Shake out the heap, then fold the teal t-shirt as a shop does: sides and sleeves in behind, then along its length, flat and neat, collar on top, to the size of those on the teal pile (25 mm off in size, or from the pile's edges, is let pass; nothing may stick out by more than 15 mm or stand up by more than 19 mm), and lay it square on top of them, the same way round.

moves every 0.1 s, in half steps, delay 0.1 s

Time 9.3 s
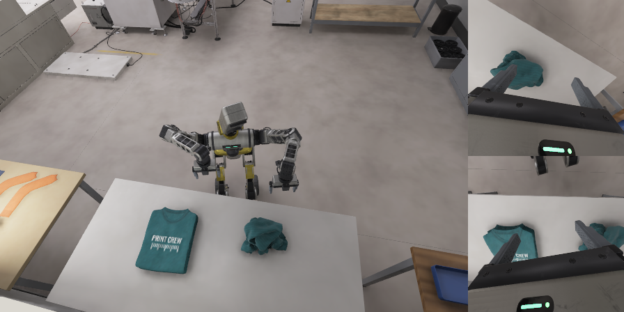C554 R445777416500600500600500506110e393738463 L543779392500600500600500506110e561748458

hold
E490502
E465508
E432516
E402523
E387527
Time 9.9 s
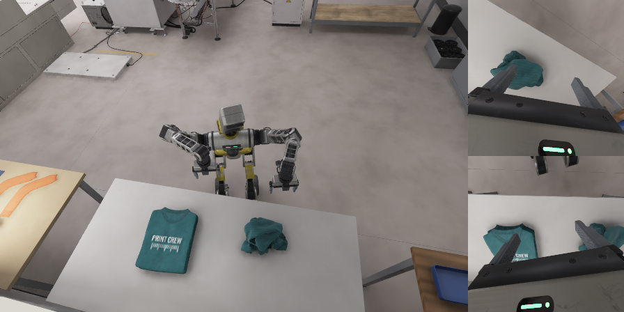C554 R445777416500600500600500506110e393738463 L543779392500600500600500506110e561748458

E390526
E412521
E446512
hold
hold
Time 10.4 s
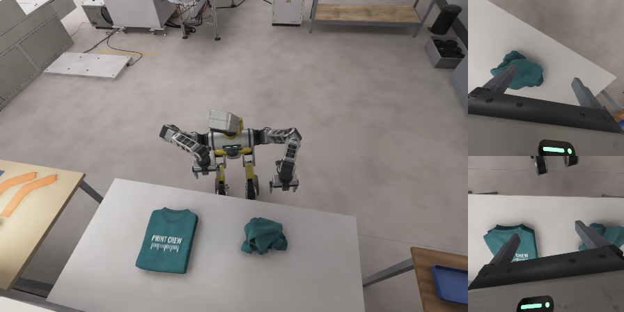C554 R445777416500600500600500506110e393738463 L543779392500600500600500506110e561748458

hold
hold
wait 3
R500494500 L500494500
R500486500e500486500 L500486500e500486500
R500476500e500472500 L500476500e503472501
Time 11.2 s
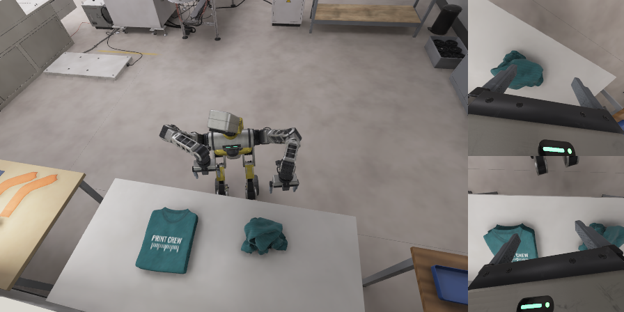C554 R445775416500600500600500506110e393737463 L543777392500600500600500506110e560747458

R500466500e498462501 L500466500e503462501
R500458500e500460500 L500458500e500460500
R500452500e502458499 L500452500e496458499
R500450500e502458499 L500450500e495458497
R500452500e502458499 L500452500e497458499
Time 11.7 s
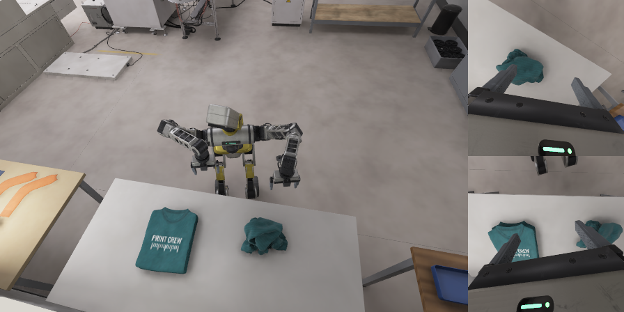C554 R445765416500600500600500506110e393728463 L543767392500600500600500506110e560739458

R500458500e500458500 L500458500e500458500
R500460500e500458500 L500460500e500458500
R500458500e500458500 L500458500e500458500
R500456500e500458500 L500456500e500458500
R500460500e500458500 L500460500e500458500
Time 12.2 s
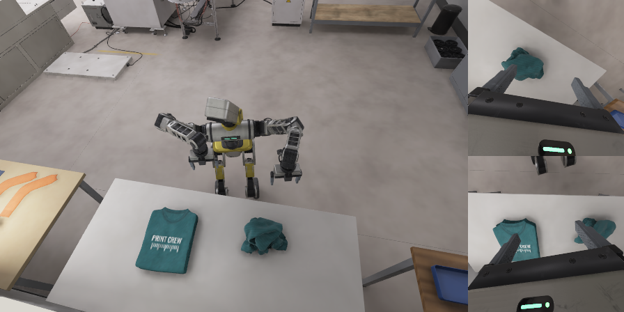C554 R445753416500600500600500506110e393717463 L543755392500600500600500506110e560727458

R500460500e500458500 L500460500e500458500
R500460500e500458500 L500460500e500458500
R500458500e500458500 L500458500e500458500
R500460500e500458500 L500460500e500460500
R500458500e500460500 L500458500e500460500
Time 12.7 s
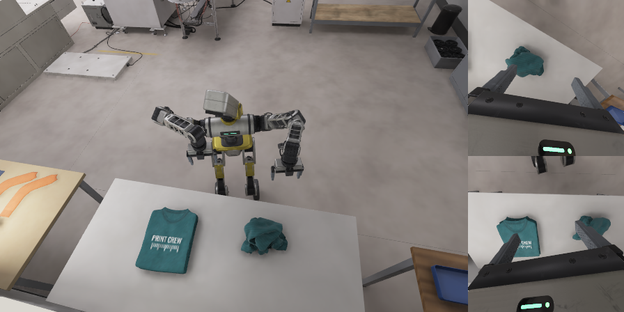C554 R445741416500600500600500506110e393705463 L543744392500600500600500506110e560716458

R500460500e500460500 L500462500e502460499
R500460500e500460500 L500460500e500460500
R500462500e500460500 L500460500e500460500
R500462500e498460501 L500460500e500460500
R500460500e500460500 L500460500e500458500
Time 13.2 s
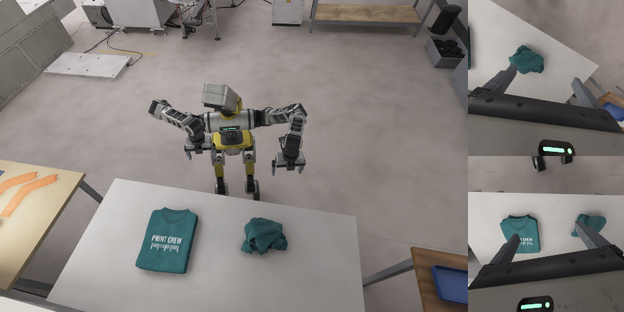C554 R445731416500600500600500506110e394694463 L543733392500600500600500506110e560705458

R500460500e500460500 L500460500e500460500
R500460500e500460500 L500460500e500460500
R500460500e500460500 L500460500e500460500
R500462500e498460501 L500462500e502460499
R500468500e497460499 L500468500e504460501
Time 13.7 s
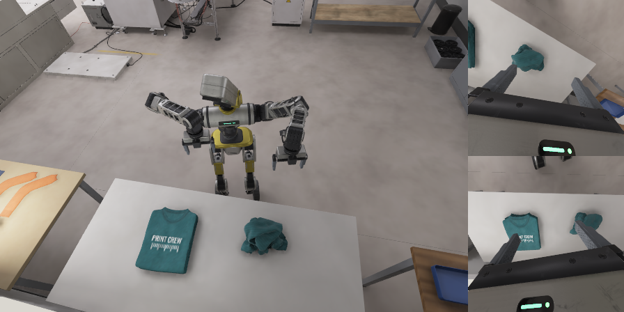C554 R445719416500600500600500506110e393681463 L543721392500600500600500506110e560692458

R500476500e496466499 L500478500e507466502
R500486500e498480501 L500486500e504480501
hold
hold
E501501
E510515
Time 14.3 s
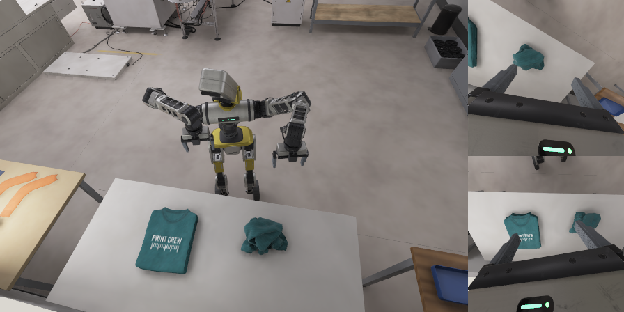C554 R445716416500600500600500506110e393676463 L543718392500600500600500506110e561687458

E530543
E551574
E566595
E566594
E550572
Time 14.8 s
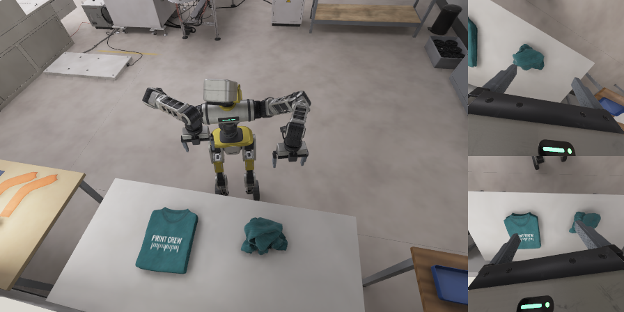C554 R445715416500600500600500506110e393676463 L543718392500600500600500506110e561687458

hold
L500500500
hold
hold
hold
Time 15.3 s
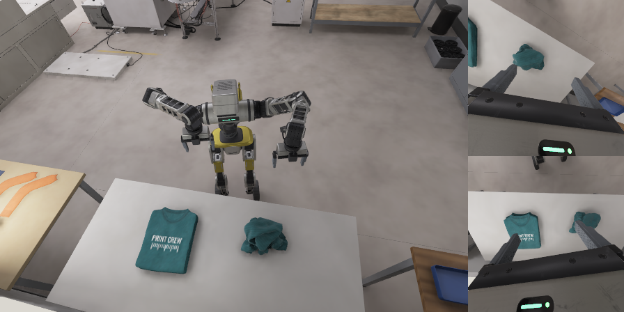C554 R445715416500600500600500506110e393676463 L543718392500600500600500506110e561687458

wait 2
E500492
E500469
E500441
E500423
E500428
E500452
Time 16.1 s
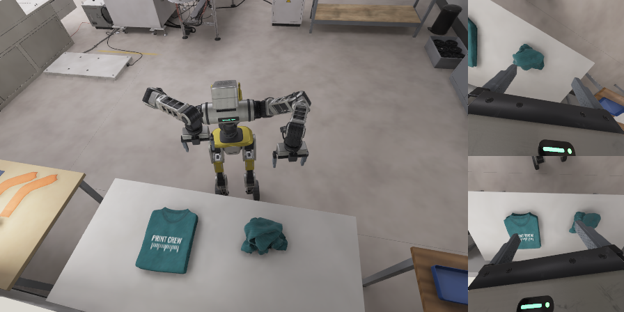C554 R445715416500600500600500506110e393676463 L543718392500600500600500506110e561687458

hold
hold
hold
hold
hold
hold
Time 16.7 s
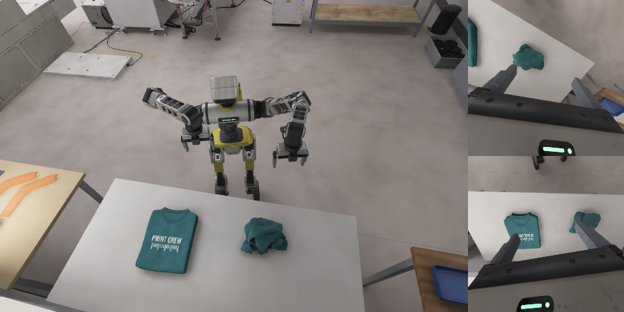C554 R445715416500600500600500506110e393676463 L543718392500600500600500506110e561687458

hold
B500500505
B500500514
B500500524
R502500500 L504500500 B500500532
B500500540
B500500548
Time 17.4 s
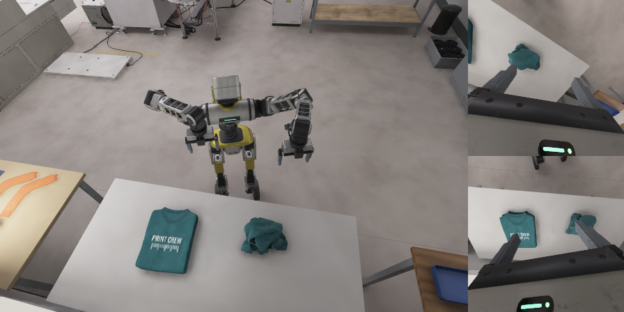C554 R452715414500600500599500512110e396676458 L551718397500600500599500512110e564687464

R502500500 B500500556
L502500502 B500500563
B500500568
B500500572
B500500576
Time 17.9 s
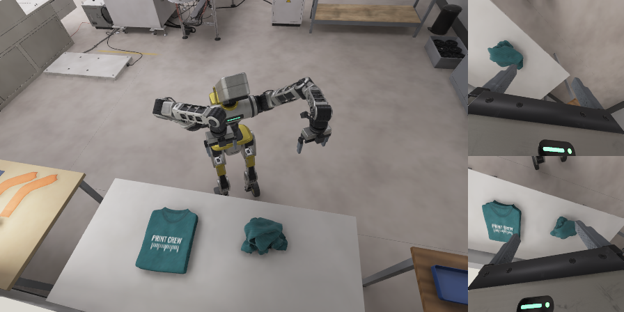C554 R474715412500600500594500533110e410676442 L574718417500600500594500533110e573687485

B500500580
B500500581
R502500501 B500500582
B500500581
B500500580
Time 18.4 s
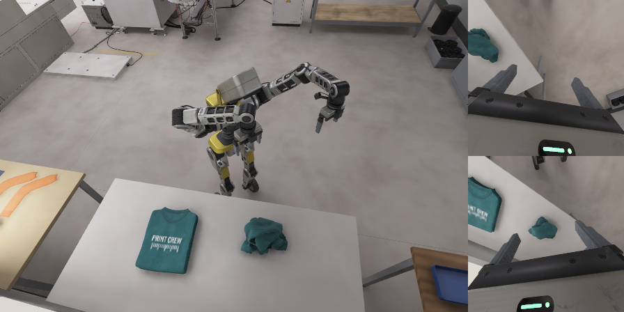C554 R504715416500600500580500560110e434676427 L598718451500600500580500560110e576687516

B500500577
B500500574
B500500570
R499500498 B500500564
B500500558
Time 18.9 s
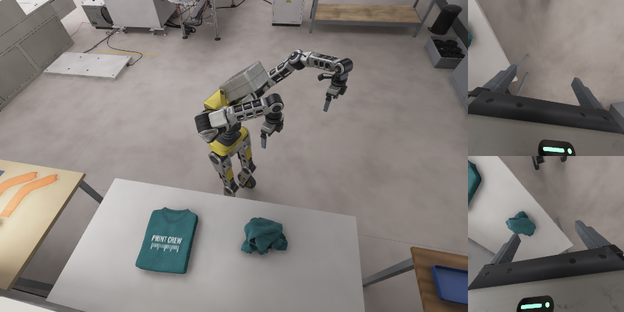C554 R530715429500600500560500580110e460676419 L610718489500600500560500580110e571687545

B500500551
B500500543
B500500534
R499500498 L499500498 B500500526
B500500517
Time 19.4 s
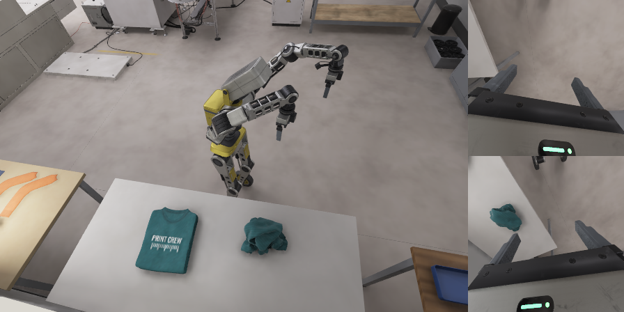C554 R545715441500600500544500590110e479676418 L612718516500600500543500590110e563687564

R497500499 L500500496 B500500508
B504500501
R499500498 B513500499
B525500500
B536500500
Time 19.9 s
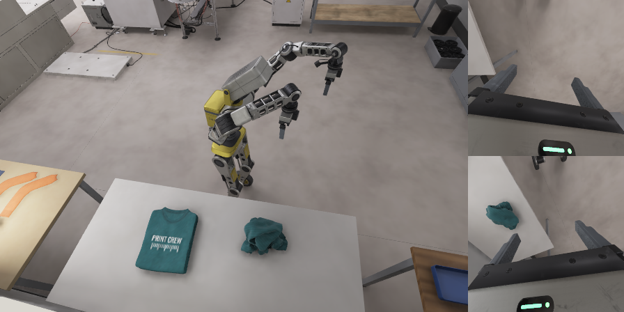C554 R547715442500600500542500591110e482676417 L613717518500600500542500591110e564687563

B545500500
B553500500
B559500500
B563500500
B566500500
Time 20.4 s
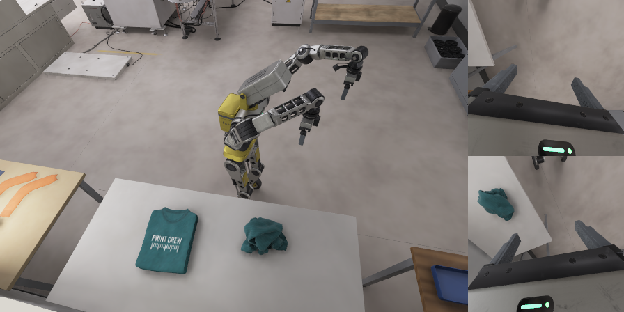C554 R570715431500600500542500591110e504676407 L637717507500600500542500591110e587687553

B567500500
B565500500
B562500500
B557500500
B550500500
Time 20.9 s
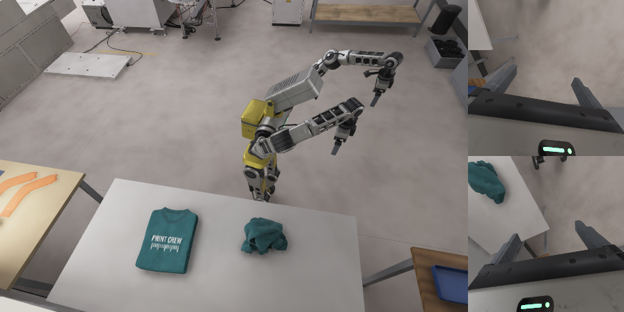C554 R603716416500600500542500591110e537676392 L670718492500600500542500591110e619687538

B542500500
B533500500
B522500500
B511500500
B503500498
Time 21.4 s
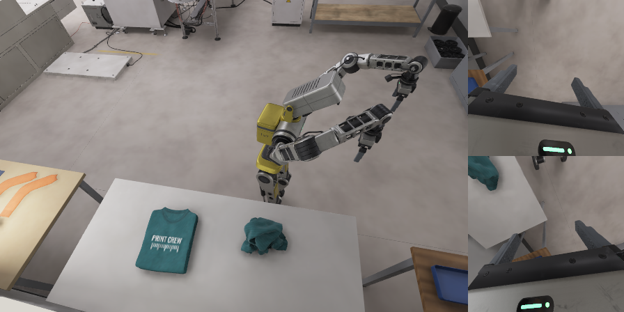C554 R623716407500600500542500591110e556676383 L689718483500600500542500591110e639687529

B500500492
B499500484
B500500476
B501500469
R499500498 L499500498 B501500462
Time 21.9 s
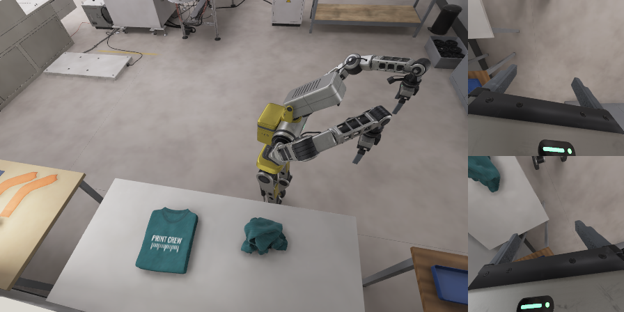C554 R619715404500600500546500589110e552676383 L689718477500600500546500589110e641687525

R499500498 B500500455
B500500448
B500500442
L500500497 B500500436
B500500431
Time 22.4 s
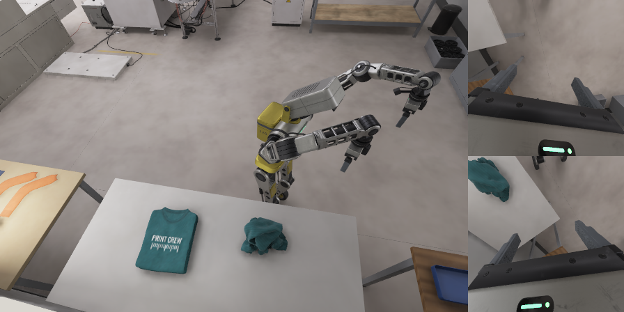C554 R603715392500600500563500578110e531676385 L686718449500600500563500578110e650687503

B500500427
R497500500 B500500424
B500500421
B500500419
B500500417
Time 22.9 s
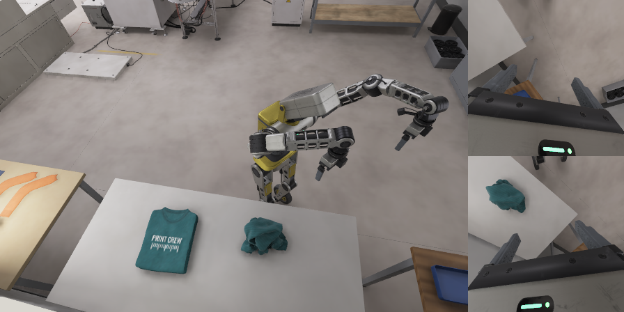C554 R580715381500600500580500560110e510677391 L675718415500600500580500560110e653687479

B500500417
B500500417
B500500417
B500500418
B500500421
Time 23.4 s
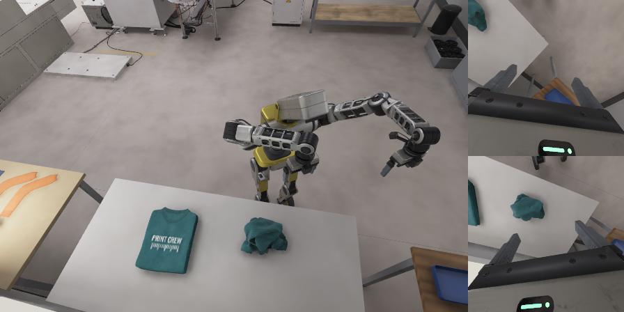C554 R548715376500600500595500532110e485677408 L649718379500600500595500532110e648687447

B500500424
B500500428
B500500432
B500500437
B500500443
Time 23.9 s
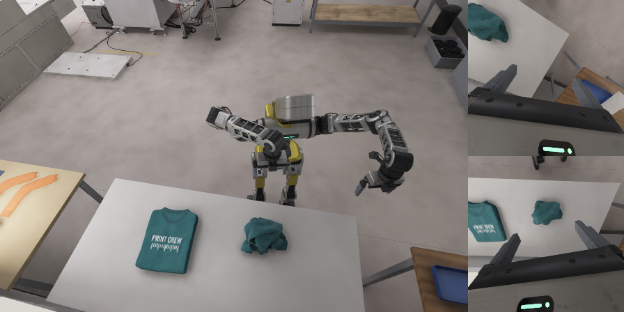C554 R520715381500600500600500504110e468677429 L618718355500600500600500504110e636687421

B500500449
R502500500 B500500455
L502500502 B500500462
B500500470
B500500477
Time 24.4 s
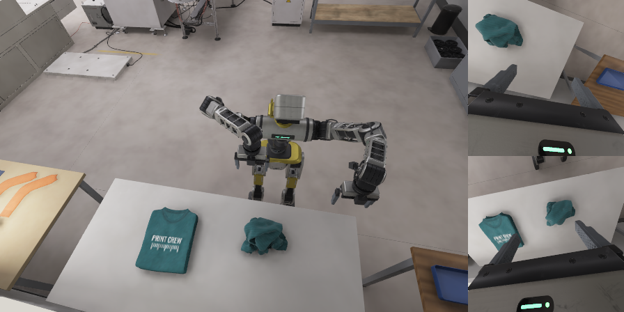C554 R503715388500600500599500485110e461677445 L594718345500600500599500486110e624687406

R502500498 L502500500 B500500485
R502500498 L502500500 B500500493
hold
hold
hold
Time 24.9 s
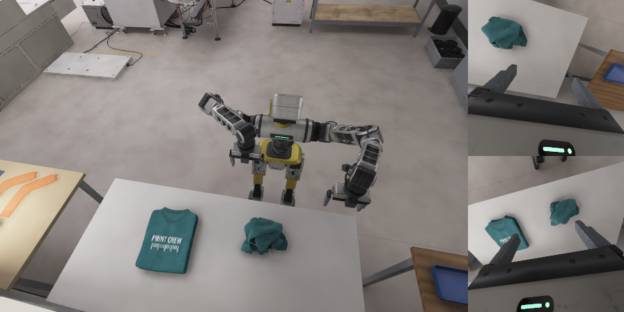C554 R499715390500600500598500481110e460677449 L588718343500600500598500481110e621687402

hold
R501528487498506500462
R505556474496512501500e483522475
R504568469498514498500e481526469
R503566467498512498500e491518475
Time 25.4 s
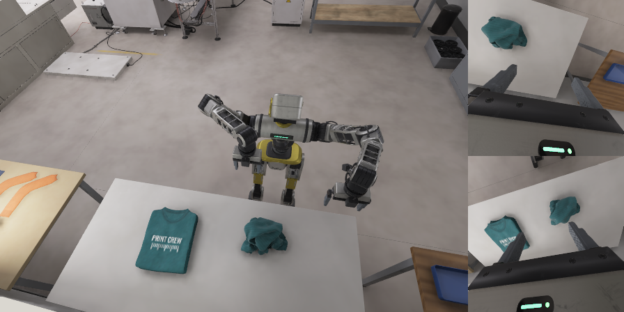C554 R500721388499600499597500476073e458678446 L588718343500600500598500481110e621687403

R504566469496512499500e498512480
R506566470494514499500
R506566470496514499500
R506566468496514499500
R504566469496512501500
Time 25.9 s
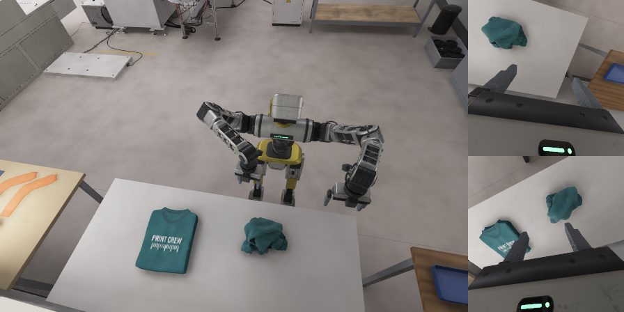C554 R501741378500600495593498463072e458684438 L588718343500600500598500481110e621687403

R504566471496512501500
R506566470496514499500e497528468
R504566469496514499500
R504566469496512499500
R504564469494512499500e503530467
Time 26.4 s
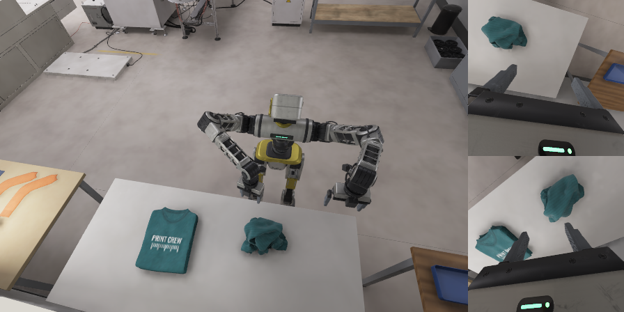C554 R502758371500600492588497453072e458689431 L588718343500600500598500481110e621687403

R504564469494514499500e501538465
R504566469496514499500
R506566470496514501500
R506566468496512501500e510536467
R504566469496512499500e503546467
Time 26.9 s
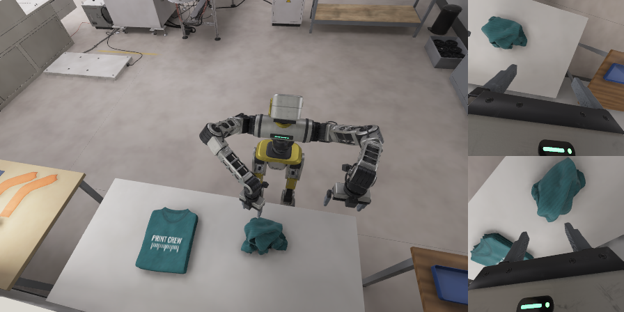C554 R503776362499599488582494443072e460698422 L588718343500600500598500481110e621687403

R504566469496514499500e508544470
R504564471496514499500e512544471
R506564470494512499500e508552472
R504566469494512499500
R502562471496512499500
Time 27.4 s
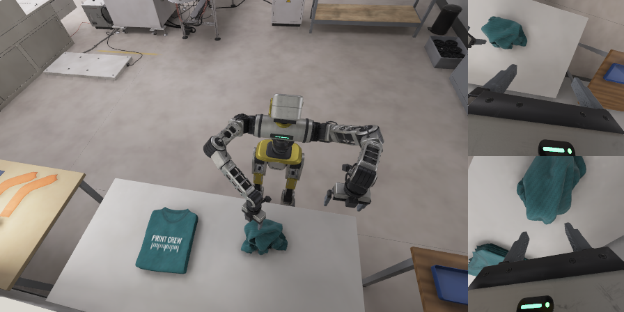C554 R505793354498599485574491433072e463711413 L588718343500600500598500481110e621687403

R503538483498508500500
hold
hold
hold
R501530494
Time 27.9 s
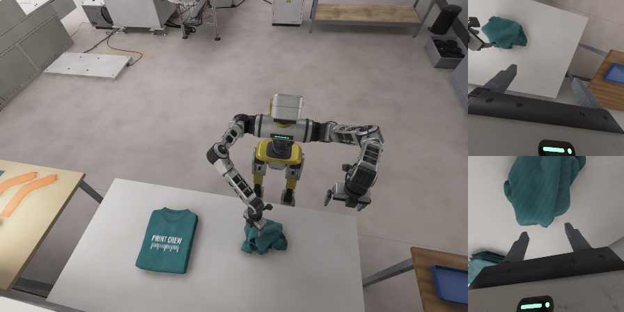C554 R505802350497599483570490429072e466717410 L588718343500600500598500481110e621687403

R502562489e503552485
R501574487e503562485
R501566487
R504560489
R503554493
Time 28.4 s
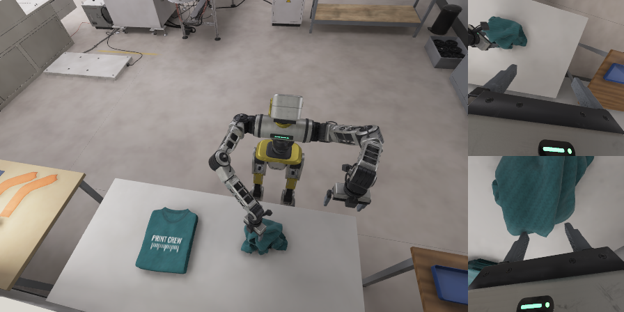C554 R506816347497599483570490429072e467728406 L588718343500600500598500481110e621687403

R501546494
R501538494
R503526495498502500497
R501516496498502500509
R500508498500500500500
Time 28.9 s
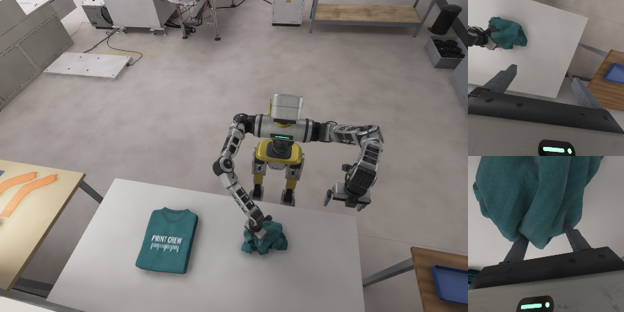C554 R506827346497598483570490429069e471736405 L588718343500600500598500481110e621687402

R500502500
hold
R500500500500500500490
R500500500500500500490
R500500500500500500490
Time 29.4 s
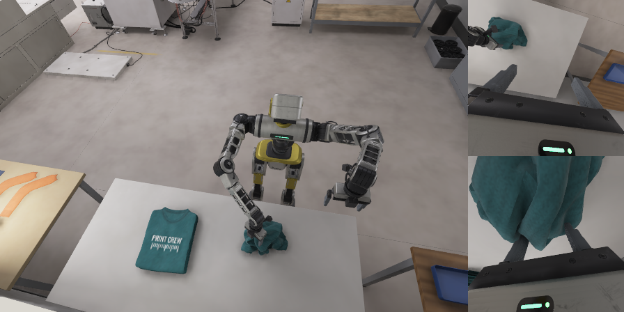C554 R506828345497598483570490429061e471737404 L588718343500600500598500481110e621687402

R500500500500500500490
R500500500500500500490
hold
R500500500500500500490
R500500500500500500490
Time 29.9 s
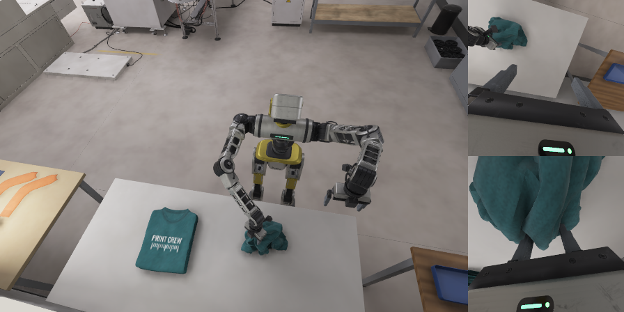C554 R506828346497598483570490429050e471737404 L588718343500600500598500481110e621687402

R500500500500500500493
hold
R500500500500500500490
R500500498500500500490
R500500498500500500490
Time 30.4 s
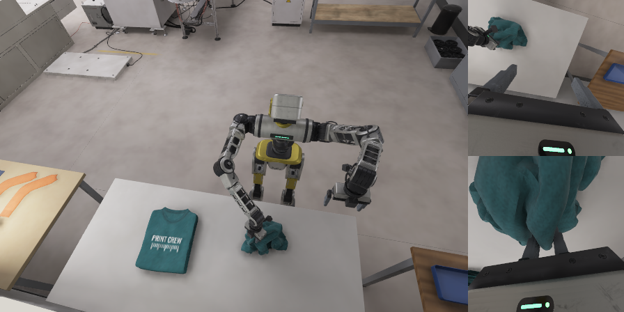C554 R506828346496598483570490429024e471737404 L588718343500600500598500481110e621687402

R502500500500500498490
R502500502500500498503
R500500500500500500493
R498500500500500500491
R500500500500500500494
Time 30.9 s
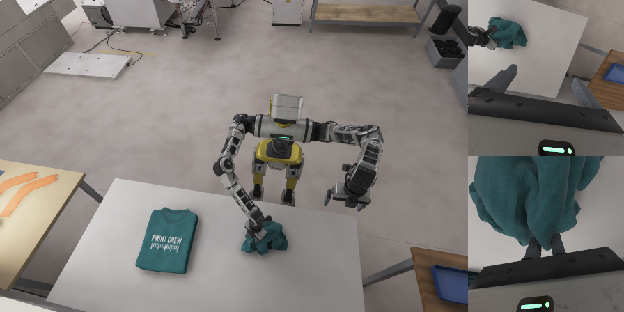C554 R507828345497598483570490429013e471737405 L588718343500600500598500481110e621687402

R500500500500500500495
R500500500500500500495
hold
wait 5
R500472498498498502500
R500444498495496503500
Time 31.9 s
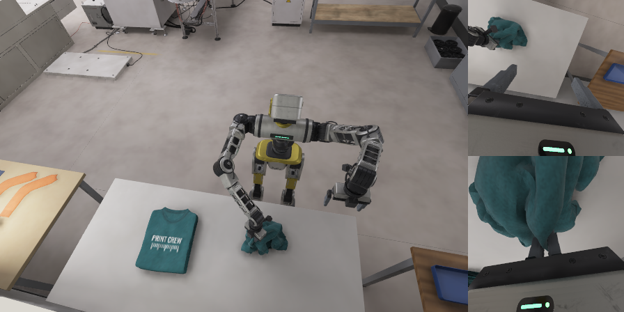C554 R507828346497598483570490429009e471737405 L588718343500600500598500481110e621687402

R502430498495494503500
R502432500495494503500
R502432500496494503500
R502432498496494501500
R502430498494494501500e494454511
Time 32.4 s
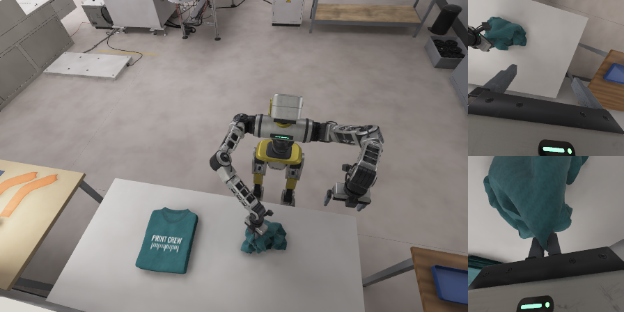C554 R507811345495597478573488433009e467725407 L588718343500600500598500481110e621687402

R502430500495494503500
R502430500495494503500
R502430500495494503500
R502428498495494503500
R502426498496494503500
